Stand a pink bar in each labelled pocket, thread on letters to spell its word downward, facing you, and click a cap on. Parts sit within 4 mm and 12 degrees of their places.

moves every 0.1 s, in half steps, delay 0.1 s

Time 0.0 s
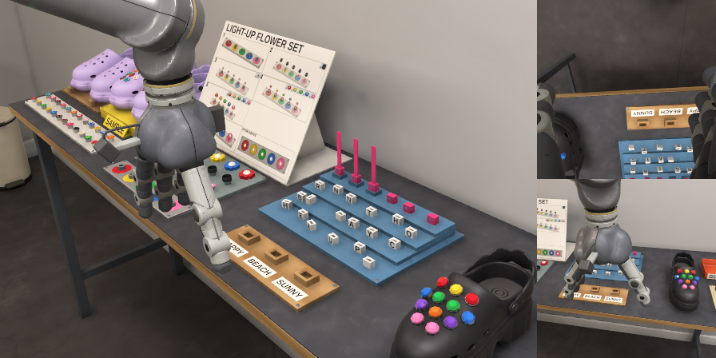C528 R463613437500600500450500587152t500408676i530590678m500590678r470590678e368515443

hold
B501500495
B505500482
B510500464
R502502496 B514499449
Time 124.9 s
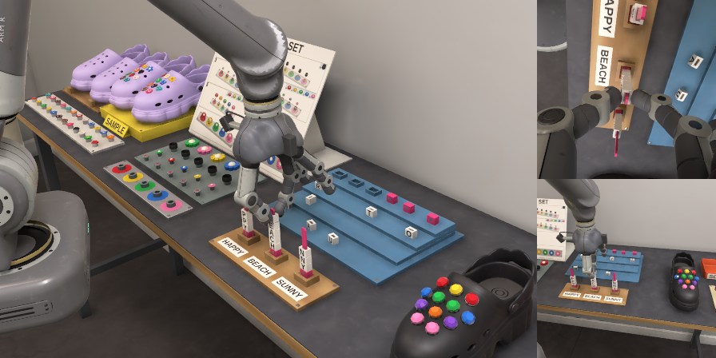C528 R489641494501600502573498568009t500483676i530611668m500515678r470610668e416510465

hold
Rt500502500m500498500
Rt500501500m500499500
Rt500498500m500501500
Rt500497500m500503500
Rt500496500m500504500
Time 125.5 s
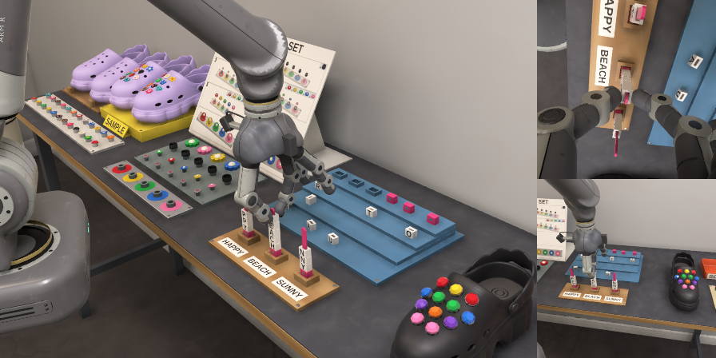C528 R489641494501600502573498568010t500482676i530611668m500516678r470610668e416510465

Rt500495500i500504497m500505500r500504497
Ri500509493m500504500r500509494
Rt500497500i500511492m500503500r500509493
Ri500509493r500508494
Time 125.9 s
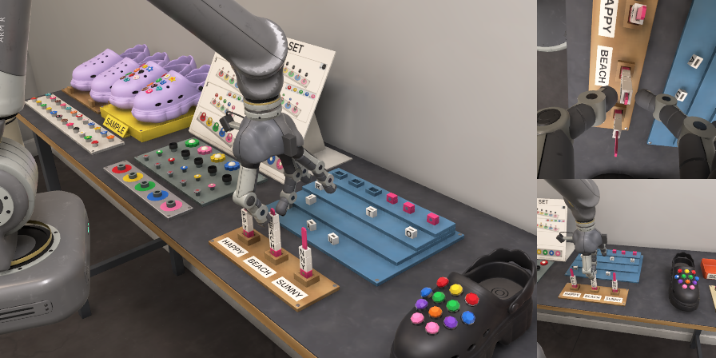C528 R489641494501600502573498568020t500477676i530614665m500521678r470614665e416510465

Ri500506495r500506495
R500490500500504500500r500505497
R500472500500510500500
R504462508500528500500i500502498
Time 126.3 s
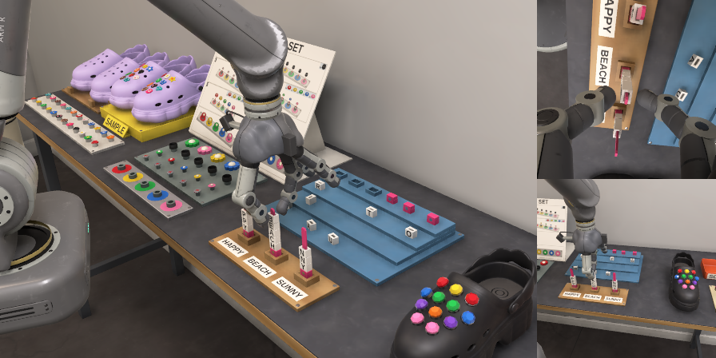C528 R489640494501600502574498567023t500476676i530623658m500522678r470623658e415510465

R513464519500556500500
R522480531498574502500
R526504539498578502500
R528518540500578500500
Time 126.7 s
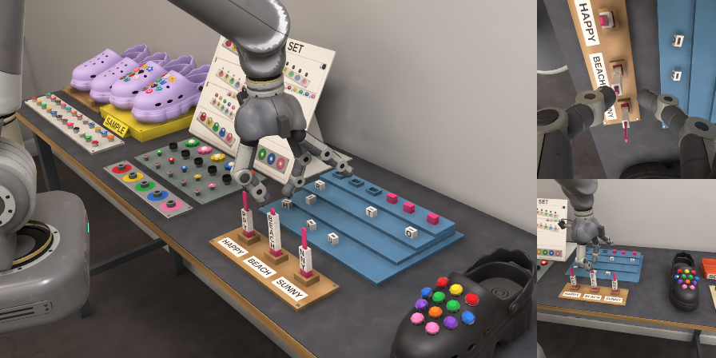C528 R491633498501600501594498535023t500476676i530623659m500522678r470624657e414510466

R526522539500578500500
R524520537500578500500
R524520537500578500500
R526522537502578500500
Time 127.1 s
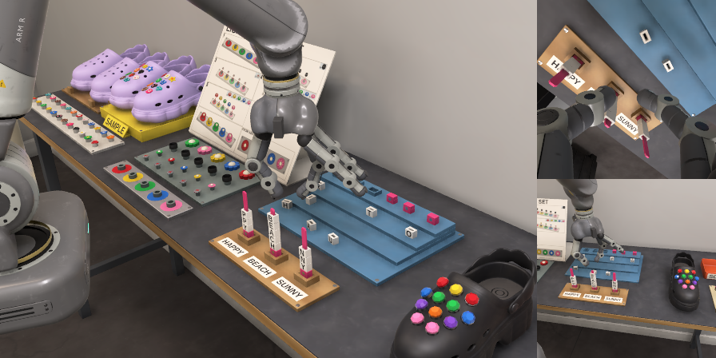C528 R497638507501600500597499476023t500476676i530623659m500522678r470624657e422513472

R524528537502578500500
R522538533500578500500
R520550529500578500500
R515554521502564500500
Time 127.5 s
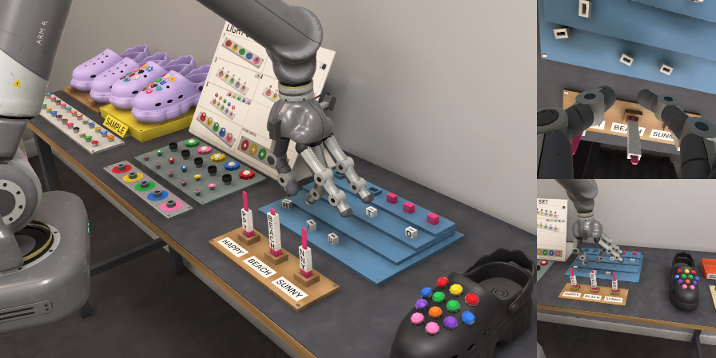C528 R502644515500600500566500425023t500476676i530623659m500522678r470624657e430518480

R509548512502538498500
R502532502500518498500
R498514500
hold
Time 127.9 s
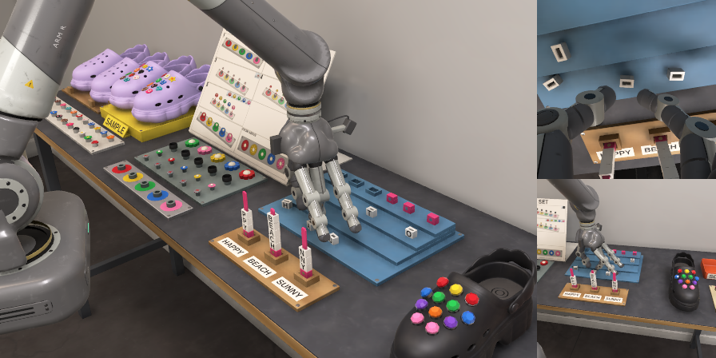C528 R505654518500600500538500407023t500476676i530623659m500522678r470624657e435523486

hold
hold
hold
R500506500
R500514500
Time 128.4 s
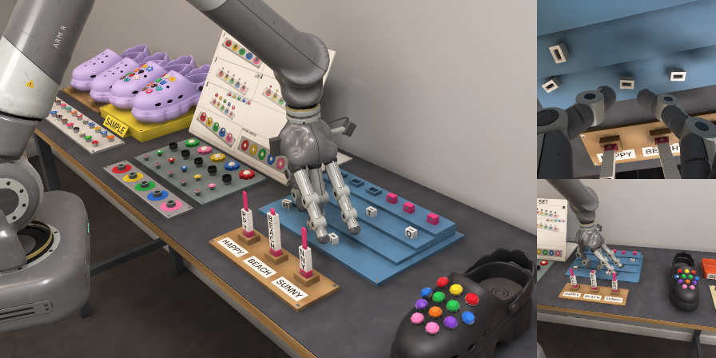C528 R504655518500600500538500407023t500476676i530623659m500522678r470624657e435522486

R500522500
R500526500
R500522500
R500514500
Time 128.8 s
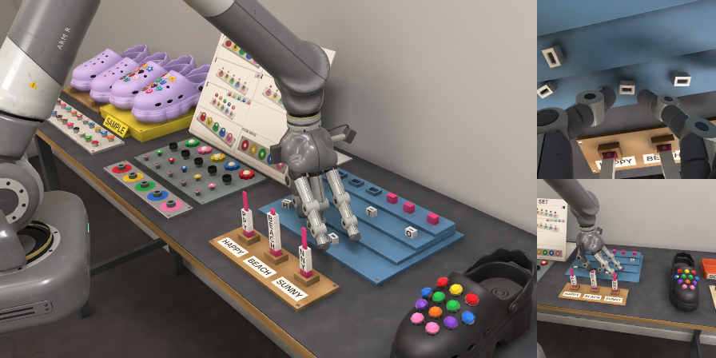C528 R504659518500600500538500407023t500476676i530623659m500522678r470624657e437524487

R500508498
hold
R500502500
R500502498
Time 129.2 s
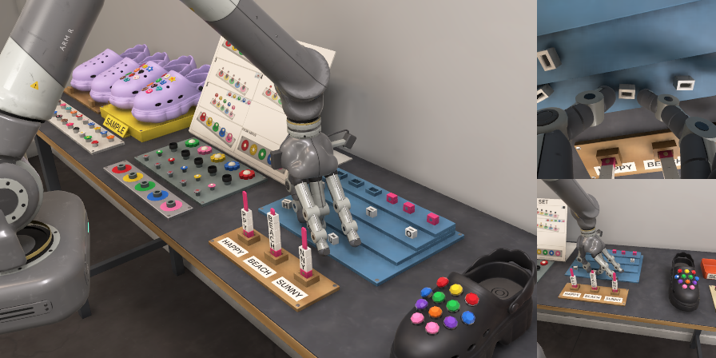C528 R505661518500600500538500408023t500475676i530623659m500522678r470624657e438525488

Rt500505500i500502498m500495500
hold
R500502500t500506500m500494500
Rt500502499i500502498m500497499
R500500500t500503499i500499500m500495498r500495504
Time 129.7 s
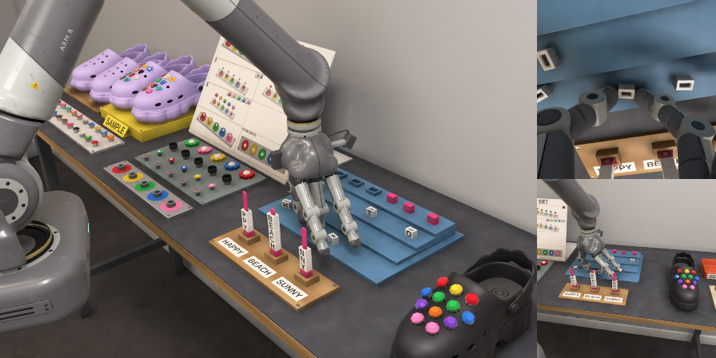C528 R505661517500600500538500408016t500479676i530622659m500518679r470624657e438525488

R498484498t500504499i500498502m500494498r500493506
R490464499500496500500i500498502r500492506
R465444492500490500500i500499500r500493505
R439434486500484500500i500499500r500494504
